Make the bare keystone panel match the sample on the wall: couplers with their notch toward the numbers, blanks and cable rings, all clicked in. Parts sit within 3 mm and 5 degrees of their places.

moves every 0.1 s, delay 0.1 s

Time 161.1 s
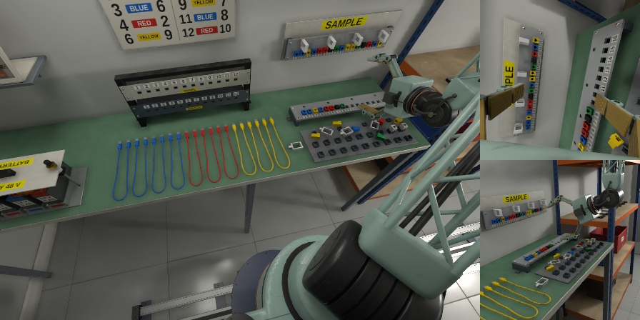C558 R628644436480541589509591460176e632493346

hold
R499511499500499500500
R499521499
R500524500
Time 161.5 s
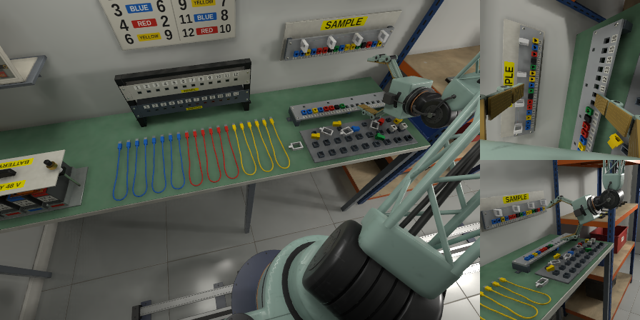C558 R628645436479541589510591460176e633494347

R499520500
R500516499
R500513501
R498511508
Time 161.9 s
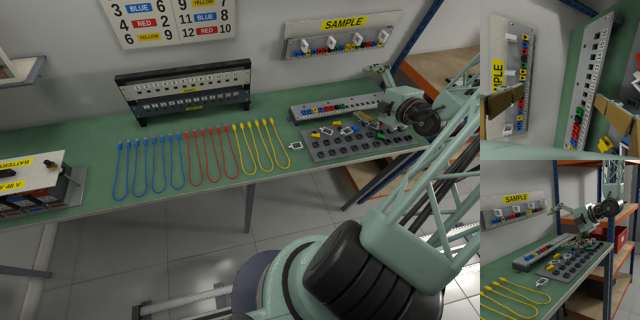C558 R628654436479541589510591460176e637502352

R496512516500500500500
R496511518501500500500
R497507515502500501500
R498503509
